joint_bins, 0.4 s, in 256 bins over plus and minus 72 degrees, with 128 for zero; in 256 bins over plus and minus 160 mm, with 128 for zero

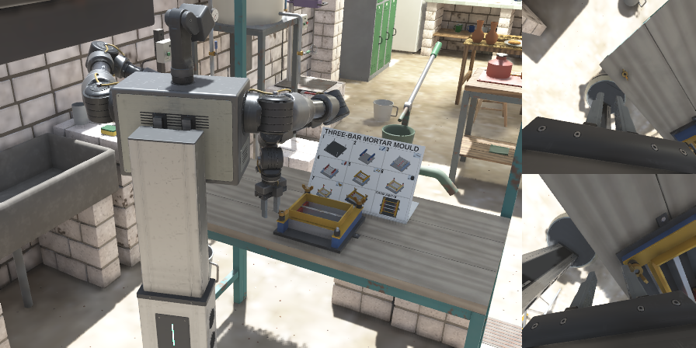R joints 79 26 -124 139 -70 -35 -33, 279 -220 964, 0 0 -100, 79 -61 0, 45. L joints 99 28 -115 129 -69 -6 26, 399 200 1074, 0 0 -100, 31 -95 0, 20. Torso joints 917. Base. Camera -1410 -478 1933, 89 15 -43, 18 -98 1

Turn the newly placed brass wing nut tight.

130 144 132 122 132 134 81 106 128 128 128 128 128 128 128 46 128 128 128 128
